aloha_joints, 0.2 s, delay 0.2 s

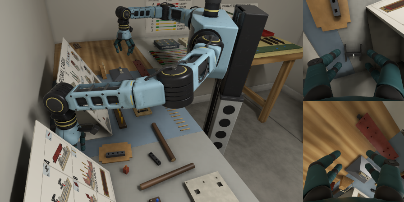R joints 84 53 -82 99 -93 94 64, 491 -238 101, 0 0 -100, -95 32 0, 58, tips 19 -37 131, 19 37 131, -19 37 131, -19 -37 131. L joints 94 73 -105 72 -88 80 97, 475 539 47, 0 5 -100, -15 99 5, 59, tips 19 38 131, 19 -38 131, -19 -38 131, -19 38 131. Torso joints 681. Base. Camera 192 947 588, 8 -81 -58, -99 -13 4
[1.642, 1.283, -1.828, 1.263, -1.542, 1.398, 1.696, 0.53, 0.019, 0.038, 0.131, 0.019, -0.038, 0.131, -0.019, -0.038, 0.131, -0.019, 0.038, 0.131, 1.460, 0.921, -1.424, 1.732, -1.627, 1.640, 1.126, 0.52, 0.019, -0.037, 0.131, 0.019, 0.037, 0.131, -0.019, 0.037, 0.131, -0.019, -0.037, 0.131, 0.681, 0.000, 0.000, 0.000]

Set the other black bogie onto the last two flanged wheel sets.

[1.590, 1.267, -1.843, 1.250, -1.544, 1.334, 1.695, 0.53, 0.019, 0.038, 0.131, 0.019, -0.038, 0.131, -0.019, -0.038, 0.131, -0.019, 0.038, 0.131, 1.460, 0.921, -1.424, 1.732, -1.627, 1.640, 1.126, 0.52, 0.019, -0.038, 0.131, 0.019, 0.038, 0.131, -0.019, 0.038, 0.131, -0.019, -0.037, 0.131, 0.681, 0.000, 0.000, 0.000]
